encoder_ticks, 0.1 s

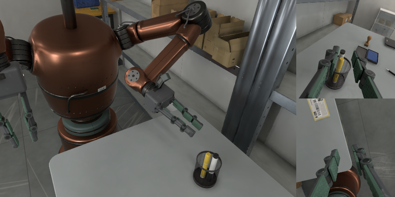R joints 148 77 -118 90 -59 86 -147, 621 -261 1012, 14 0 -99, 0 -100 0, 31. L joints 123 63 -120 133 21 -92 130, 737 199 926, 92 28 -27, 29 -96 0, 31. Torso joints 174. Camera 1111 -176 1412, -70 40 -59, 49 87 0
3733,2925,709,3073,1372,3024,377,31,3442,2762,687,3556,2283,1002,3524,31,174

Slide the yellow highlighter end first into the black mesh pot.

3732,2925,709,3073,1372,3022,377,31,3474,2772,706,3591,2324,978,3511,31,175
